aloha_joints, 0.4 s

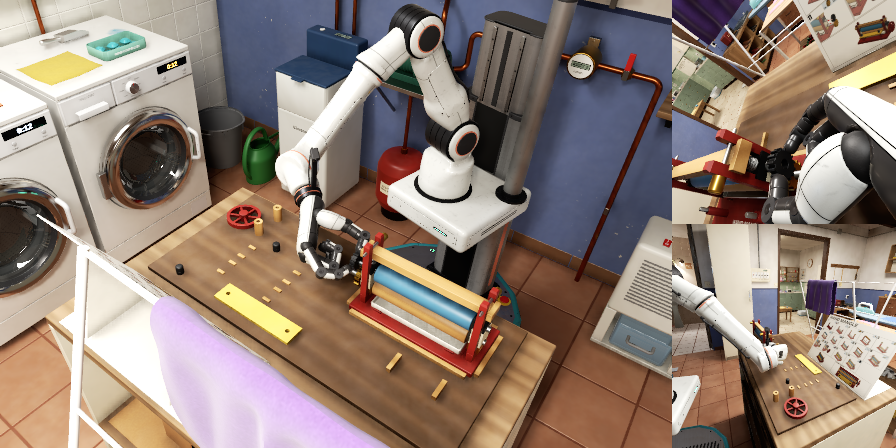R joints 10 22 115 58 81 -63, 581 189 102, -31 92 -25, 93 24 -27, 19, tips 25 39 154, 24 94 157, 9 64 89, -14 61 79, -31 59 72. Torso joints 385. Base. Camera 1182 786 909, -51 -57 -64, -76 65 2
[0.181, 0.386, 1.999, 1.016, 1.419, -1.092, 0.14, 0.025, 0.039, 0.154, 0.024, 0.094, 0.157, 0.009, 0.064, 0.089, -0.014, 0.061, 0.079, -0.031, 0.059, 0.072, 0.385, 0.000, 0.000, 0.000]

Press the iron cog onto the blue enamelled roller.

[0.180, 0.368, 2.040, 1.085, 1.391, -1.150, 0.03, 0.026, 0.044, 0.153, 0.025, 0.090, 0.156, 0.009, 0.064, 0.089, -0.014, 0.061, 0.079, -0.030, 0.059, 0.072, 0.385, 0.000, 0.000, 0.000]
